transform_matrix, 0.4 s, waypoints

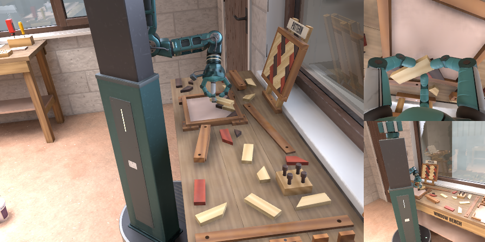R 172 -197 867, 1 0 -100, 89 45 0, 35, tips 0 -29 137, 20 11 136, -22 13 138. Base. Camera -898 -908 1479, 67 57 -48, 60 -79 -10
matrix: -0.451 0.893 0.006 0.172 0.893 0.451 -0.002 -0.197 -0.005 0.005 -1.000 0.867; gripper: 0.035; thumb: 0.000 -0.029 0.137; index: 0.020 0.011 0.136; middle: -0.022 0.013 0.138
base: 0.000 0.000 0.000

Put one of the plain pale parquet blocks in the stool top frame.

matrix: -0.451 0.893 0.005 0.174 0.893 0.451 -0.003 -0.197 -0.004 0.003 -1.000 0.867; gripper: 0.020; thumb: 0.000 -0.025 0.135; index: 0.018 0.010 0.135; middle: -0.018 0.010 0.136
base: 0.000 0.000 -0.001
